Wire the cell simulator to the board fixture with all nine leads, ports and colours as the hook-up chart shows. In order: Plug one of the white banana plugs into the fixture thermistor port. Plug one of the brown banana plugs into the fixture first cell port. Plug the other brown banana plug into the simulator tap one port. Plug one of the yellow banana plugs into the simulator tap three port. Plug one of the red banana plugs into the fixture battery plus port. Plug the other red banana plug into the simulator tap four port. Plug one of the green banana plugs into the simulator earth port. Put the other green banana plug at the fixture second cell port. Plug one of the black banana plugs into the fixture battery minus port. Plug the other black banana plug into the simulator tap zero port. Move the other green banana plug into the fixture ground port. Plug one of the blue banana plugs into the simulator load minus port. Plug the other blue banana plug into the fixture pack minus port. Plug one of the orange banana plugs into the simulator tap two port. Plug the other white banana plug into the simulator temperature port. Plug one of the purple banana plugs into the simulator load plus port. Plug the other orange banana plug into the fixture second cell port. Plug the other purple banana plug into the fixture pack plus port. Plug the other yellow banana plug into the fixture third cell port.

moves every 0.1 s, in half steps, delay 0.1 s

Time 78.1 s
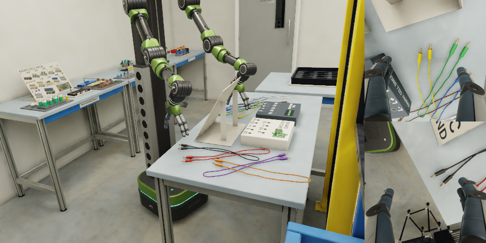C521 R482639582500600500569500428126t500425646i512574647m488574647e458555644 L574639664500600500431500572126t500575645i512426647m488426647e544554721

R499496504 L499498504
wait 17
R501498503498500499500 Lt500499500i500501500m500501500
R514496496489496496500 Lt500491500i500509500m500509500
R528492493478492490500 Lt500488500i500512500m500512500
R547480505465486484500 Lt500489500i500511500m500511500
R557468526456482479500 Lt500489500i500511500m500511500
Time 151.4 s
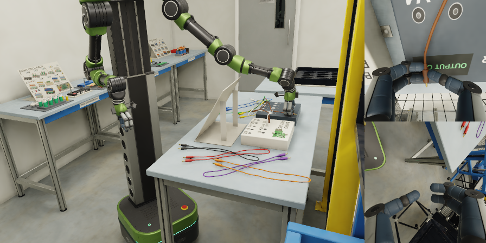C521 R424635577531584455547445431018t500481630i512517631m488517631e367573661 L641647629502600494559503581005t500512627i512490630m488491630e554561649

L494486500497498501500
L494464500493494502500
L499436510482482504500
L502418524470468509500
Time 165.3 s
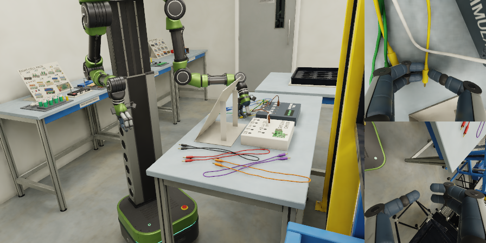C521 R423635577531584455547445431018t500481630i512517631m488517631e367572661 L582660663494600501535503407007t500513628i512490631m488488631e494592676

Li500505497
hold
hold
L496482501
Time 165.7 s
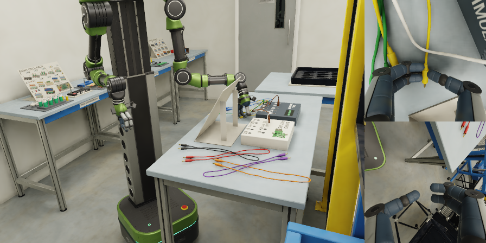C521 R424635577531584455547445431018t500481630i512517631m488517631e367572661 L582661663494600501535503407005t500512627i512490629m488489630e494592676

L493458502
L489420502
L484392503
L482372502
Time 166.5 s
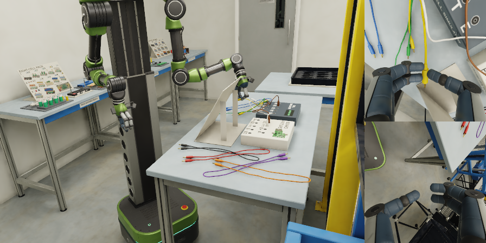C521 R424635577531584455547445431018t500481630i512517631m488517631e367572661 L579630663498600501535501406005t500511627i512490630m488489630e490592676

L549410487493526453500
L556434483492532442500
L561452481490534437500
L566468480491536434500
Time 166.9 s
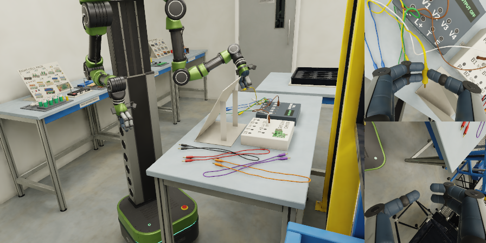C521 R424635577531584455547445431018t500481630i512517631m488517631e367572661 L589615661525597495518491402005t500511627i512490630m488489630e491592676

L568480479490536431500
L568492479490536431500
L568500479490536431500
L567508478489536433500
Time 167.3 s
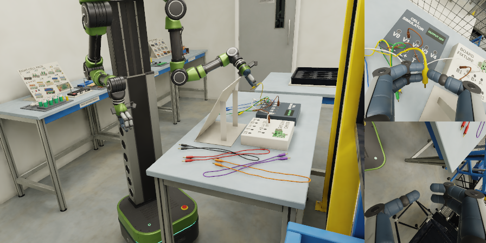C521 R424635577531584455547445431018t500481630i512517631m488517631e367572661 L602611657558579481491483402005t500511627i512490630m488489630e488592676

L565512478491534434500
L565516478490534435500
L562522479491532438500
L562530479491532440500
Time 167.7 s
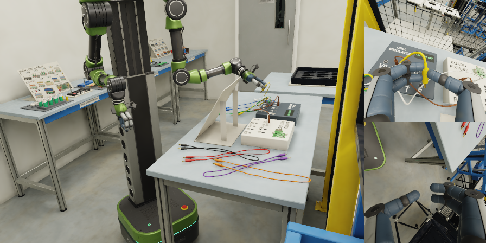C521 R424635577531584455547445431018t500481630i512517631m488517631e367572661 L614613652578550462464486408005t500511627i512490630m488489630e490592676

L560538478492530442500
L553548480491528444500i500506497m500506498
L544558483492526449500
L529566489493522458500
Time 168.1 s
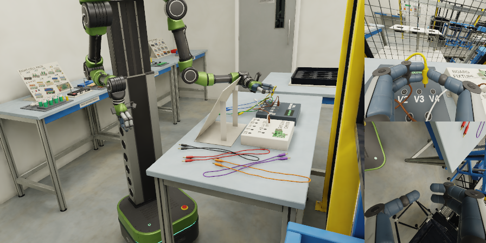C521 R424635577531584455547445431018t500481630i512517631m488517631e367572661 L624619648582520446446497416005t500511627i512490630m488489630e503591678

L517568493496516467500
L505562497498510480500
L498552499
L494534500
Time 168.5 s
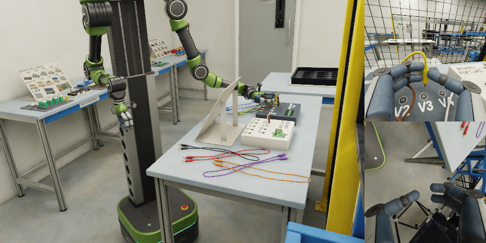C521 R424635577531584455547445431018t500481630i512517631m488517631e367572661 L628631647579503438438505422005t500512627i512490630m488490630e518587681

hold
hold
hold
hold
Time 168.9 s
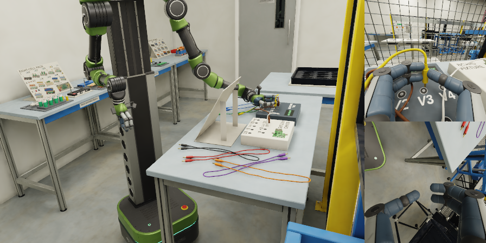C521 R424635577531584455547445431018t500481630i512517631m488517631e367572661 L627634647578504438438506422005t500512627i512490630m488490630e522586682

hold
hold
hold
hold
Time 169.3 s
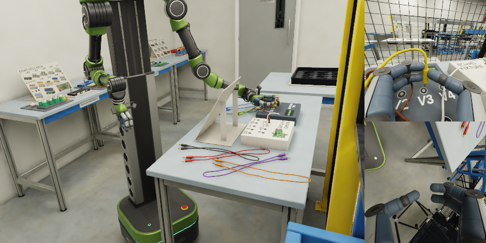C521 R424635577531584455547445431018t500481630i512517631m488517631e367572661 L627634647578504438438506422005t500512627i512490630m488490630e521586682

hold
hold
hold
hold
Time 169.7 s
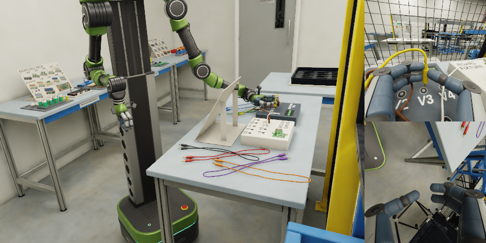C521 R424635577531584455547445431018t500481630i512517631m488517631e367572661 L627634647578504438438506422005t500512627i512490630m488490630e521586682

L502502501
L504508501498500499500
L504512501
L502514501
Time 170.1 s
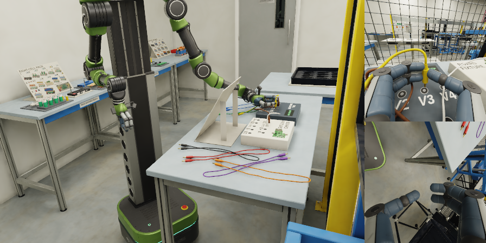C521 R424635577531584455547445431018t500481630i512517631m488517631e367572661 L628635647578503438438505422005t500512627i512490630m488490630e523586682

L500512500
L500512500
L497512501
L497510501
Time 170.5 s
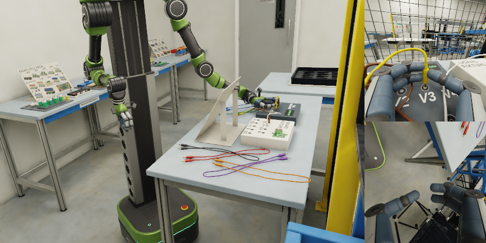C521 R424635577531584455547445431018t500481630i512517631m488517631e367572661 L628637647578503438438505422005t500512627i512490630m488490630e526584683

L498506499
L498504499
hold
hold
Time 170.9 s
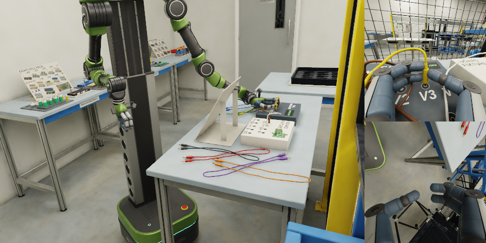C521 R424635577531584455547445431018t500481630i512517631m488517631e367572661 L628638647578503438438505422005t500512627i512490630m488490630e527584683

hold
hold
hold
hold
L496502501507500504500t500490494i500509495m500509495
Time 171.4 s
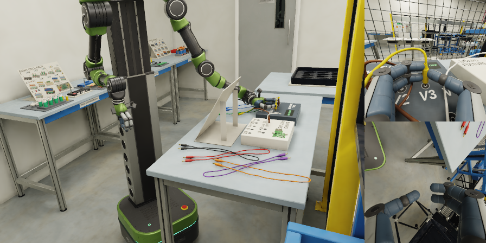C521 R424635577531584455547445431018t500481630i512517631m488517631e367572661 L628638647578503438438505422005t500512627i512490630m488490630e527584683

L496502501511500510500t500487492i500511494m500511493
L496506501511500510500
L496510501m500511493
L496516501
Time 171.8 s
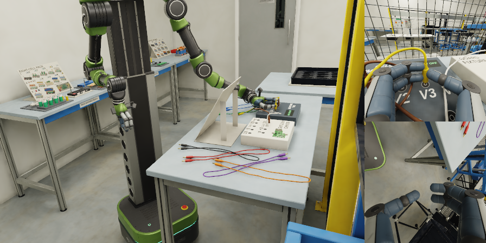C521 R424635577531584455547445431018t500481630i512517631m488517631e367572661 L628639647578510438438507422003t500510627i512490630m488490630e524585682

L497520501
L500522500
L497524501
L496522501
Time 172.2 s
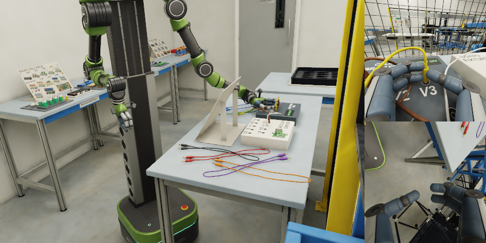C521 R423635577531584455547445431018t500481630i512517631m488517631e367572661 L628641648578510438438507422002t500510626i512490630m488491630e526584683

hold
hold
hold
hold
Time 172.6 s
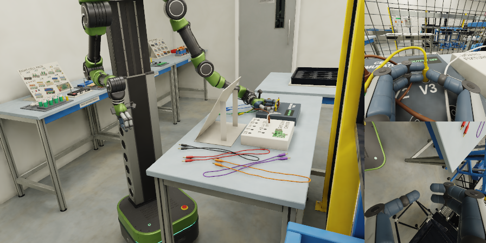C521 R423635577531584455547445431018t500481630i512517631m488517631e367572661 L628642648578510438438507422002t500510626i512490630m488490630e527584683

L498508499
L498502499
L498498499
L498496499
hold
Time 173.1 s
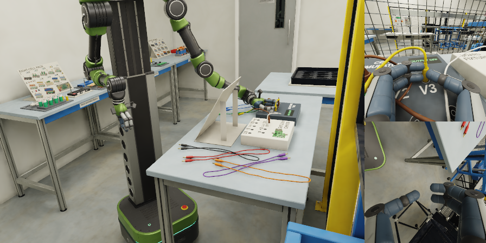C521 R424635577531584455547445431018t500481630i512517631m488517631e367573661 L628641647578511438438507422002t500510626i512490630m488490630e526584683

hold
L497496501
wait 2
L497500501
L497502501t500493496i500507495m500507495
Lt500502501i500498499m500498499
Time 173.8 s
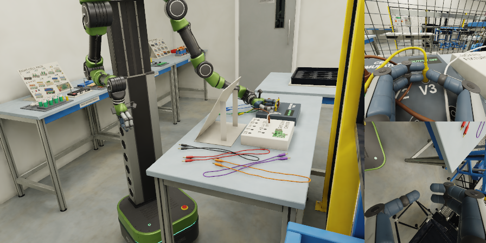C521 R424635577531584455547445431018t500481630i512517631m488517631e367572661 L628641647578510438438507422002t500510626i512490630m488490630e525585683

L496500501t500509503i500492500m500492500
L483488507501500503500t500510503i500492500m500491500
L468474514503500505500t500509503i500493501m500492501
L444450529506500515500t500503502i500497501
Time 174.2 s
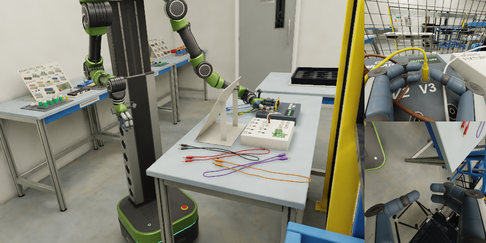C521 R424635577531584455547445431018t500481630i512517631m488517631e367572661 L626641648578511439438506422017t500518629i512484630m488483630e524585683

L426432543509498522500t500500501m500499500
L412420555516496535500t500499500
L405420561519490542500m500501500
L405430567524484548500
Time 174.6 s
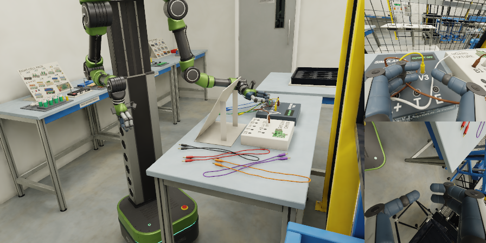C521 R424635577530584455547445431018t500481630i512517631m488517631e367572661 L614630656576527441438502421021t500519630i512482631m488481630e505590680

L409446570528478549500
L409466575528472549500
L411484575528466549500
L412500578525464544500
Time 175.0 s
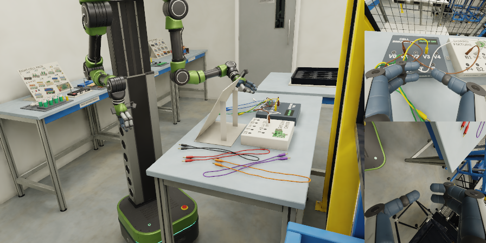C521 R424635577531584455547445431018t500481630i512517631m488517631e366572661 L598622668570557458449498414020t500519630i512482631m488482630e489592676

L417508575521466539500
L429514567514474526500
L443514555509482516500
L465512535
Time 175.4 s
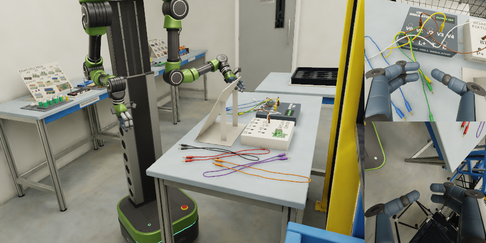C521 R423635577531584455547445431018t500481630i512517631m488517631e366572661 L584623681562575478467500406020t500519630i512482631m488482630e480591671

L483506518
hold
hold
hold
R516506484503504499500 L511478491496500501500
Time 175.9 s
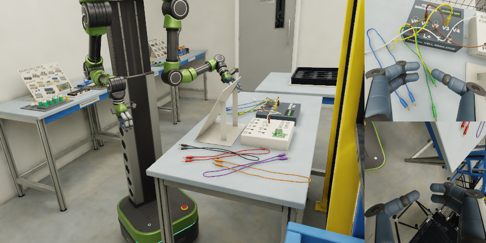C521 R424635577531584455547445431018t500481630i512517631m488517631e367572661 L581625685561576480469500405020t500519630i512482631m488482630e478591669

R535514465506510496500 L527452484489500501500
R563524439508516494500 L543420468482500498500
R581534422511522493500 L551400454475502498500
R600538411513524492500 L552386441473506499500
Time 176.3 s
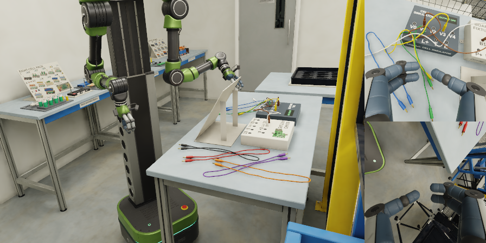C521 R428637573530584455542446427018t500481630i512517631m488517631e370577655 L584618682561575477469496405020t500519630i512482631m488482630e481591671

R610540406517524493500 L546376433470510500500
R616534406518524496500 L533372427470514502500
R621530410520522496500 L521372420470516502500
R624526415523522499500 L507374416471520505500
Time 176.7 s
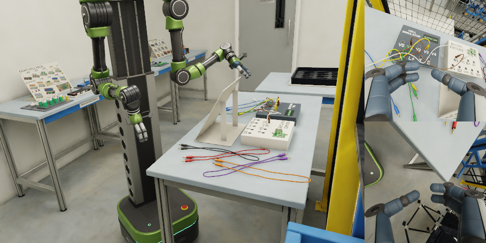C521 R447644557527587459529452417018t500481630i512517631m488517631e384589633 L592597671560571462465480408020t500519630i512482631m488482630e491592677

R627522418525522502500 L495376414475524506500
R631516424528522505500 L482378411476528509500
R633512431530522510500 L467382411478532509500
R634506442535520516500 L452388410482536511500
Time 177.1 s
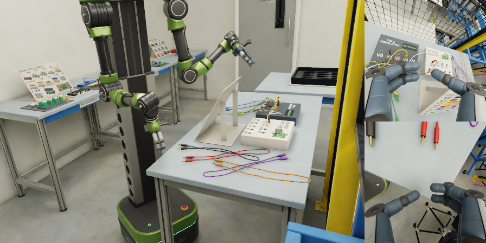C521 R469648543520593468518465408018t500481630i512517631m488517631e403591609 L593576655551566444455465418020t500519630i512482631m488482630e502591680

R630498453538520519500 L442394410486538510500
R613490473537516523500 L430402413488540511500
R588486490533514522500 L420410414492542510500
R551488505527508520500 L409420414495544509500
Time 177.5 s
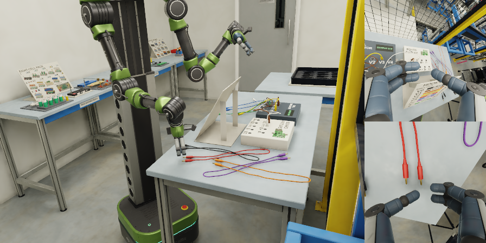C521 R492649534507599487509487401018t500481630i512517631m488517631e428582584 L584557639533563429442455433020t500519630i512482631m488482630e513589680

R523494512520504515500 L399432413497544508500
R504498512513500511500 L392450406501544504500
L392470400502540501500
L401502393503534492500
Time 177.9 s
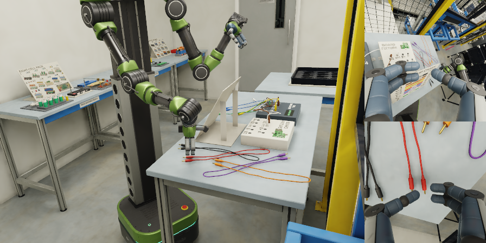C521 R499648536495600501506501400018t500481630i512517631m488517631e440572575 L567545623511563423429451450020t500519630i512482631m488482630e521587676

L413534390501526485500
L428572395502516475500
L442600409505508468500
L454620430509502461500
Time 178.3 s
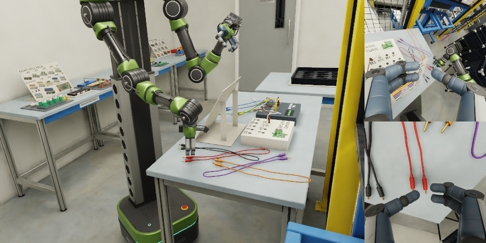C521 R499648536494600502506502400018t500481630i512517631m488517631e441572575 L552549604502564423418457462020t500519630i512482631m488482630e514588669

L462630451513502456500
R497498501 L464636475517504451500
L464636494521508450500
L462634512526514450500
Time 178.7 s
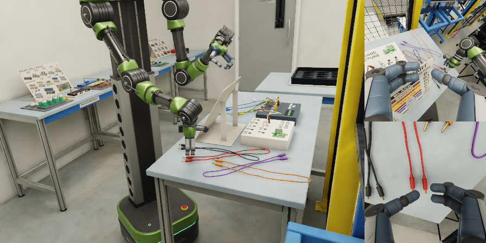C521 R498648536495600502506502400018t500481630i512517631m488517631e441572575 L546570594517567427410481462020t500519630i512482631m488482630e494592674

L460626524527518450500
L458618536529524451500
L455612546531528453500
L454604554532532456500
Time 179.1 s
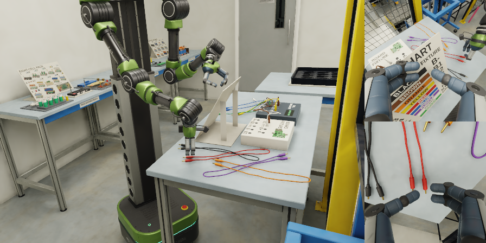C521 R499648536495600502506502400018t500481630i512517631m488517631e441572574 L539593597531570436406514470020t500519630i512482631m488482630e478591685

L454598560533536458500
L452590566534540461500
L452584572534542463500
L453576577535546465500
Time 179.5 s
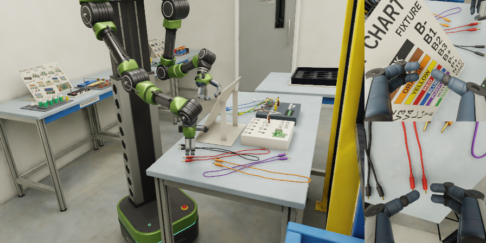C521 R498648536495600502506502400018t500481630i512517631m488517631e441572574 L532610607537573442409542495020t500519630i512482631m488482630e468587698

L451572581534548467500
L453566583536550470500
L454560586535550472500
L458552587534550476500
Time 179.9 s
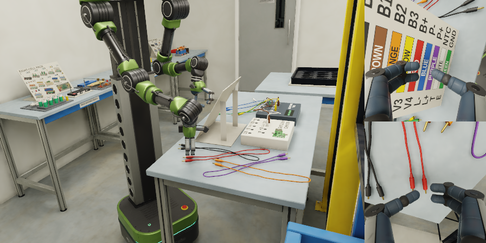C521 R498648536495600502506502400018t500481630i512517631m488517631e441572574 L524624620536577447423557530020t500519630i512482631m488482630e461581710

L460546586532548479500
L466538575529544482500
L474528563525536487500
L485516539515522492500
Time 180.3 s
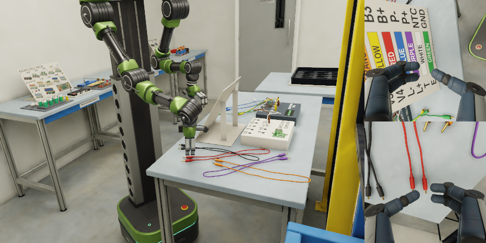C521 R498648536495600502506502400018t500481630i512517631m488517631e441571574 L517632635532582452444557561020t500519630i512482631m488482630e458574720

L492506518508510496500
L496502505
hold
hold
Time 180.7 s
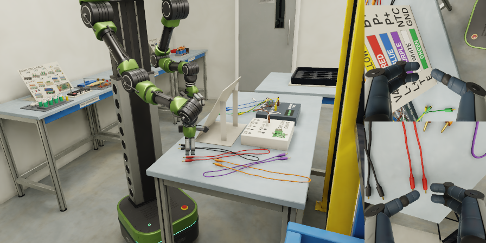C521 R498648536495600502506502400018t500481630i512517631m488517631e441571574 L515635639530584455453554570020t500519630i512482631m488482630e458572724

hold
hold
R497498503
hold
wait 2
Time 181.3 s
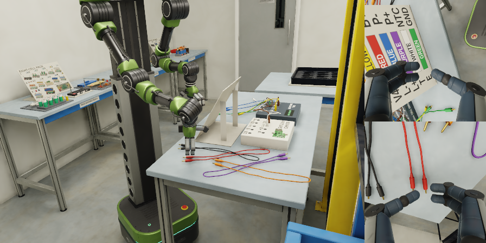C521 R498648536495600502506502400018t500481630i512517631m488517631e441572574 L515635639530584455453554570020t500519630i512482631m488482630e458572724

R500518500
R498540499
R498552499500498500500
R498548499
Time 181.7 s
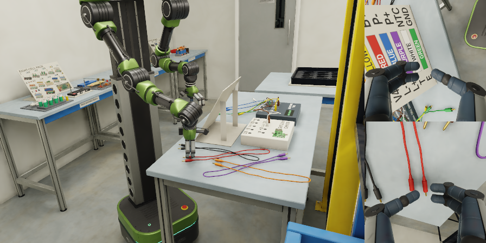C521 R498652536494600502506502400018t500481630i512517631m488517631e442571574 L515635639530584455453554570020t500519630i512482631m488482630e458572724

R500538500498498499500
R500530500
R499524502
R499518502
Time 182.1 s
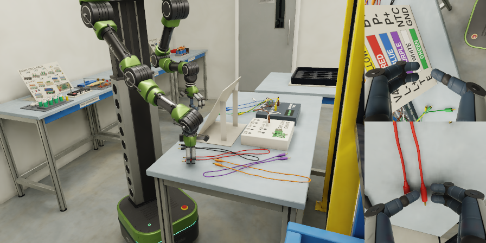C521 R499659536494600501507502400018t500481630i512517631m488517631e445567571 L515635639530584455453554570020t500519630i512482631m488482630e458572724

R497512501
hold
hold
Ri500501501
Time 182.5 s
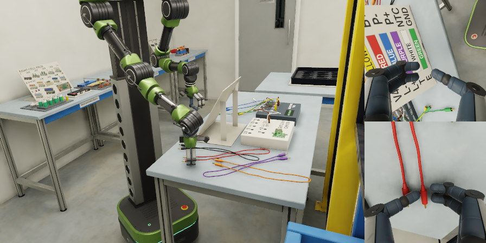C521 R499660536495600501507502400018t500482628i512517630m488517631e447564569 L515635640530584455453554570020t500519630i512482631m488482630e458572724

Rt500499502
Rt500502502i500497501m500496500
R497508501t500503501i500496501m500495500
Rt500504501m500495500
Rt500504501i500495500m500495500
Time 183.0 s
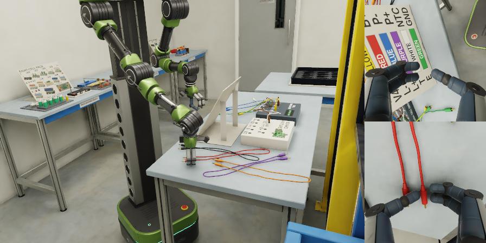C521 R499660536495600501507502400014t500484628i512515630m488515631e447564569 L515635640530584455453554570020t500519630i512482631m488482630e458572723

Rm500495500
Rt500498502i500496501m500499500
Rt500499501i500501500
Rt500502499i500499499m500497498
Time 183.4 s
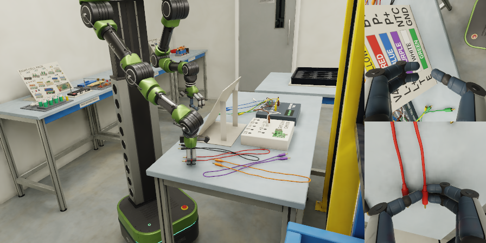C521 R499661535495600501507501400007t500487628i512511630m488511631e447564569 L515635640530584455453554570020t500519630i512482631m488482630e458572723

Rt500506497i500497498m500495497
Rt500507497i500495498m500493497
hold
hold
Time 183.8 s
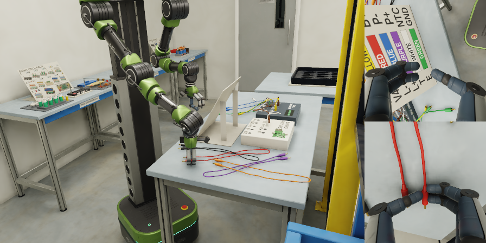C521 R499661535495600501507501400005t500488627i512510629m488510630e447564569 L515635639530584455453554570020t500519630i512482631m488482630e458572723

R497496503499500497500
R497484503
R497474503497500495500
R497468501496502494500
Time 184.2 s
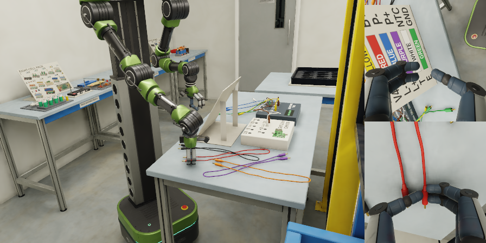C521 R499660535496600500507501400005t500488627i512510629m488510630e446566570 L515635639530584455453554570020t500519630i512482631m488482630e458572723

R497468501496502494500
R502466501496500494500
R513458494497500495500
R526448486497500495500
